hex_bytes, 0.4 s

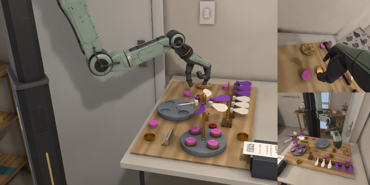R 238 687 1552, -2 100 -1, 96 2 27, 32, tips 19 21 148, 19 91 150, 8 53 89, -14 48 80. Base. Camera 1622, -3 42 91, 100 6 0

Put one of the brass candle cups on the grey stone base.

70083F912800800800BA0800800800800800800800800800800800800800800800
